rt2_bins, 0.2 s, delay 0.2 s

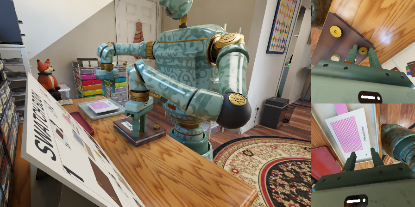R 401 -258 110, 0 1 -100, -100 0 0, 44. L 446 135 48, 2 0 -100, 90 44 2, 33. Base. Camera 714 567 317, -59 -75 -31, -79 61 2

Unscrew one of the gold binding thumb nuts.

0 128 128 128 128 128 128 154 128 128 128 128 129 123 177 128 128 128
